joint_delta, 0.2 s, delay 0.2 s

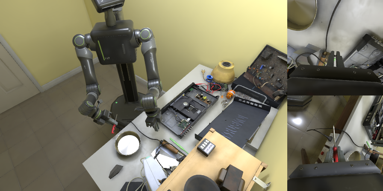R joints 39 -5 79 36 -103 29, 583 -2 43, 1 60 -80, 7 79 60, 14. L joints 46 11 76 2 -114 71, 648 264 70, 14 16 -98, -91 40 -7, 6. Torso joints 614. Camera 1127 253 846, -70 -6 -72, 0 100 -9

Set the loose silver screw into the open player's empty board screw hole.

R500500501500499500487 L579479369361499115501
